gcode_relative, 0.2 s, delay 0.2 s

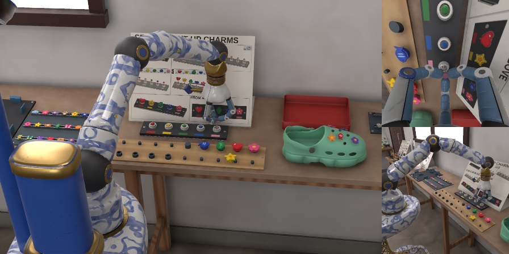R 569 -254 44, -1 1 -100, 88 -47 -1, 10, tips 0 -13 133, 11 6 133, -12 7 133. Base. Camera -1129 -495 1236, 80 15 -58, 16 -99 -4

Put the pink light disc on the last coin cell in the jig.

G91 G1 X-2.3 Y-1.7 Z-10.1 A0.0 B0.0 C0.0 S0.0
